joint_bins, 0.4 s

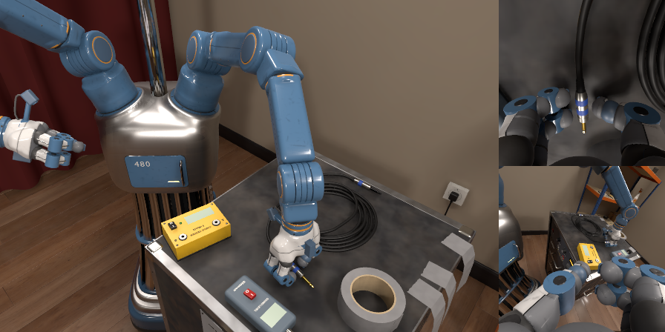R joints 15 32 8 99 44 73 -55, 462 -76 223, -12 92 -37, 92 24 30, 6, tips 0 -1 114, 15 28 95, -15 28 95. L joints 19 57 4 58 -27 57 -60, 609 367 15, 6 3 -100, -57 82 -1, 23, tips 0 24 108, 15 -22 109, -15 -22 109. Torso joints 230. Camera 1083 259 656, -79 2 -62, 3 100 0

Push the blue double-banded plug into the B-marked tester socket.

128 128 128 128 128 128 128 14 128 128 128 128 128 128 128 128 128 128 129 128 128 128 127 128 54 128 128 128 128 128 128 128 128 128 128
